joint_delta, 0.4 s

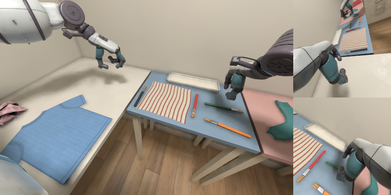R joints 124 49 -82 118 59 -80 65, 740 -122 115, -1 0 -100, 100 9 -1, 21, tips 24 28 133, 25 84 135, 8 54 93. L joints 11 103 25 107 125 -56 -42, 647 430 146, 0 0 -100, -56 83 0, 21, tips 24 -27 133, 26 -84 135, 9 -54 93. Torso joints 286. Base. Camera 250 36 440, 65 32 -69, 44 -90 0

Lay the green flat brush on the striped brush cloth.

R462522493490470547474490t500506498i501496499m500501498 L407548549475593483333491t500495499i501503499m500500498 B500500500
